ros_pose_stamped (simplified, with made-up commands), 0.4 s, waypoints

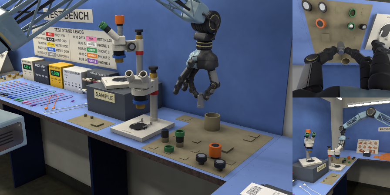R 866 -267 219, 1 4 -100, 9 100 4, 21, tips 0 -24 175, 30 98 175, 0 21 178, -30 98 175. Base. Camera -322 -855 599, 78 56 -29, 58 -82 -2
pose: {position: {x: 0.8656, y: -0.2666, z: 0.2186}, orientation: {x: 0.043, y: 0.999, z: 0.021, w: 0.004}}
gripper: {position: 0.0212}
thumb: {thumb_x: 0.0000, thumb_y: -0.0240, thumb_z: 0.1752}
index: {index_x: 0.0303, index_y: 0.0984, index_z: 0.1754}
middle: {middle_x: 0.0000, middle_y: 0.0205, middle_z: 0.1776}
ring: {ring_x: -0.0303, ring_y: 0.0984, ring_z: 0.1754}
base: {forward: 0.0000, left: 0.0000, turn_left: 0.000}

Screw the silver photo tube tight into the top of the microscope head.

pose: {position: {x: 0.8792, y: -0.1437, z: 0.3016}, orientation: {x: 0.043, y: 0.999, z: 0.022, w: 0.002}}
gripper: {position: 0.0062}
thumb: {thumb_x: 0.0000, thumb_y: -0.0037, thumb_z: 0.1676}
index: {index_x: 0.0303, index_y: 0.0983, index_z: 0.1755}
middle: {middle_x: 0.0000, middle_y: -0.0097, middle_z: 0.1630}
ring: {ring_x: -0.0303, ring_y: 0.0983, ring_z: 0.1754}
base: {forward: 0.0001, left: 0.0000, turn_left: 0.000}
